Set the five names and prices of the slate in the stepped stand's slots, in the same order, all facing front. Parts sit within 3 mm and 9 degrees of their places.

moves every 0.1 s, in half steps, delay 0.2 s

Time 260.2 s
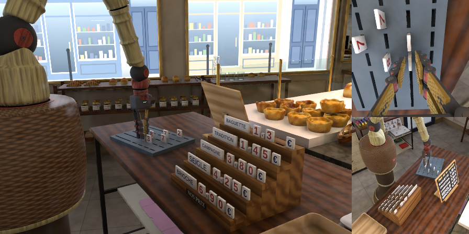C515 R458611576500600500428500431017e430447539

hold
hold
hold
hold
R500490498
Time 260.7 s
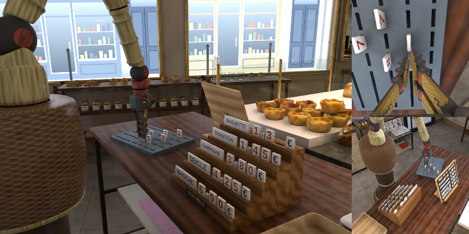C515 R458611576500600500428500431006e430447539

R500476498
R500450496
R500422496
R509410487
R523420468
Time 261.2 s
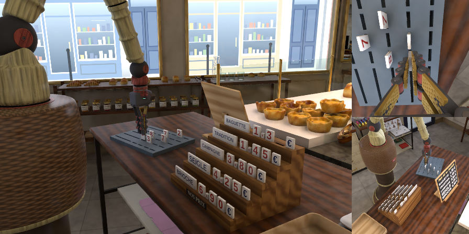C515 R459602576501600500428500431005e427440535

R543440445500502502500
R564456427500504500500
R574464414500504500500
R576466410498504500500
R574464410498504500500
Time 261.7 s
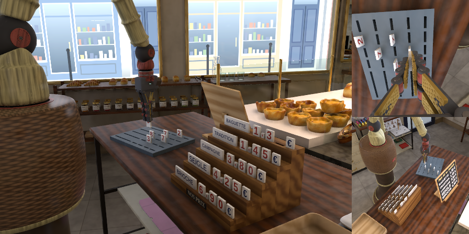C515 R468588564500600501427500432005e428431525

R574466410498504498500
R574466412498506498500
R576464412498506498500
R576466410498506500500
R576466410498506500500
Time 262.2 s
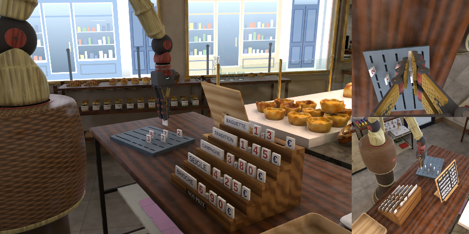C515 R489579541500600501423500436005e436425507

R576466410498506500500
R576464412498506498500
R574466412498506498500
R574466412498506498500
R576466412498506498500
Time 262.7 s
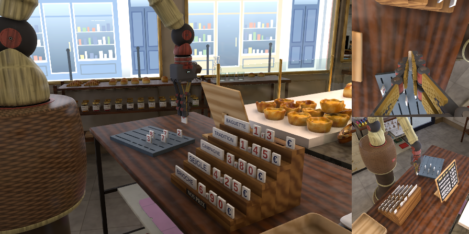C515 R508571518499600501420500440005e442423494

R574466412498506500500
R574468412498506500500
R574470412498506498500
R574474412498506498500
R574474412
